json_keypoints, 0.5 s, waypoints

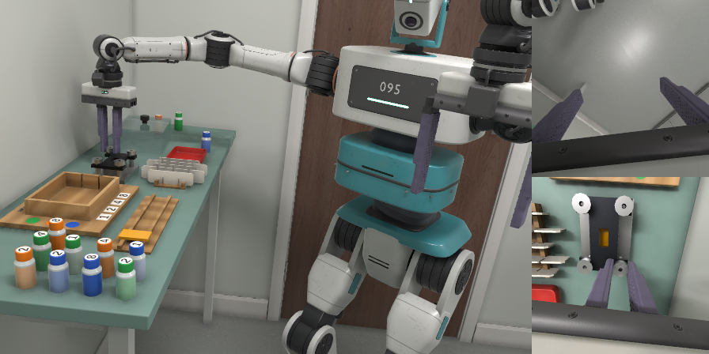R 453 -618 63, 0 0 -100, 56 -83 0, 23. L 445 294 230, 0 0 -100, 0 100 0, 128. Base. Camera 1091 481 457, -71 -61 -34, -67 74 9
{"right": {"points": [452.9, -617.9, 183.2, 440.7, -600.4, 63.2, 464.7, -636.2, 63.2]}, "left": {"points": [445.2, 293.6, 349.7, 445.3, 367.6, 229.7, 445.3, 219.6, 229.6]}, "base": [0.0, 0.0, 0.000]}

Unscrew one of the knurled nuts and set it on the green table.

{"right": {"points": [453.4, -617.7, 182.3, 443.0, -619.5, 62.3, 462.8, -616.2, 62.3]}, "left": {"points": [444.5, 294.0, 349.4, 444.6, 368.1, 229.4, 444.6, 220.1, 229.4]}}
